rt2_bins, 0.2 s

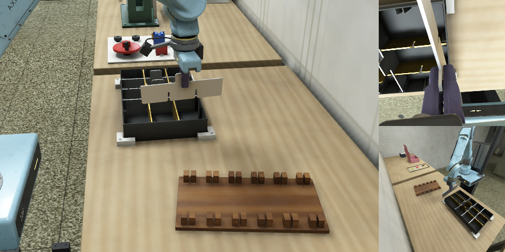R 543 245 157, 0 0 -100, 13 -99 0, 2. Base. Camera 418 -812 635, 11 86 -49, 99 -13 1

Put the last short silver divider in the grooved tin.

0 108 155 121 128 128 113 255 128 128 128
